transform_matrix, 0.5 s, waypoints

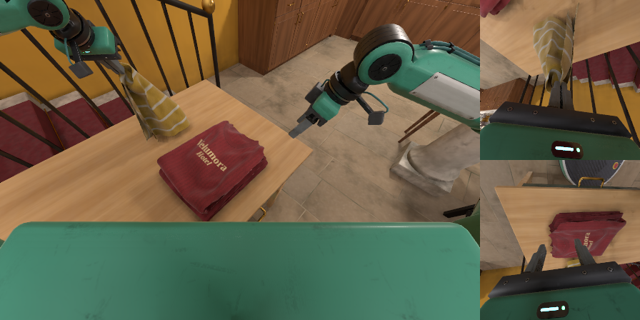R 443 -162 1055, 11 37 -92, -84 53 11, 59. L 598 358 1131, 52 7 -85, -11 99 2, 2. Base. Head 0 57. Camera 123 1 1383, 54 0 -84, 0 -100 0
right matrix: -0.527 -0.843 0.109 0.443 -0.767 0.527 0.366 -0.162 -0.366 0.109 -0.924 1.055; gripper: 0.059
left matrix: -0.848 -0.113 0.518 0.598 -0.088 0.993 0.074 0.358 -0.523 0.017 -0.852 1.131; gripper: 0.002
base: 0.000 0.000 0.000
head: 0.002 1.001

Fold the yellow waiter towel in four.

right matrix: -0.530 -0.841 0.106 0.445 -0.765 0.529 0.367 -0.162 -0.365 0.113 -0.924 1.054
left matrix: -0.848 -0.114 0.517 0.600 -0.089 0.993 0.072 0.358 -0.522 0.015 -0.853 1.130
head: 0.002 0.999
